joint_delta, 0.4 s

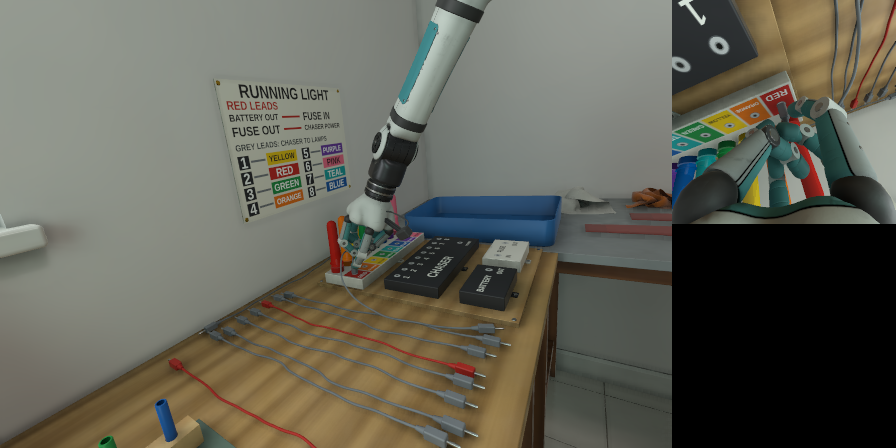R joints 9 42 103 40 16 -61, 688 -58 69, 41 11 -91, 87 24 42, 18, tips 0 29 99, 20 -6 146, 6 -9 116, -5 -10 116, -20 -6 147. Torso joints 659. Base. Camera 308 489 319, 59 -77 -24, -80 -58 -13

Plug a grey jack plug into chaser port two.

R506456509376624593501t500499501i500500500m489498490r511499490l500500500 B500500500
